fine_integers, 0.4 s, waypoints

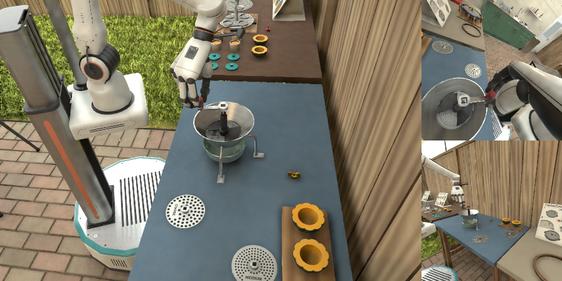R 371 -271 254, 4 -2 -100, -77 -64 -2, 13, tips 21 49 176, 34 83 178, 9 84 177, -14 61 79, -31 59 72. Base. Camera 242 -1134 923, 13 70 -70, 97 -23 -6
37112,-27058,25371,28439,-13308,667,1292,2135,4941,17612,3373,8326,17811,915,8398,17696,-1405,6090,7927,-3110,5925,7218,0,0,0

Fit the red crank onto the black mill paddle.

36890,-27206,24219,28837,-13529,1138,0,2535,7441,16712,3058,6693,17195,815,7298,17296,-1425,6131,7892,-3054,5919,7222,16,8,0
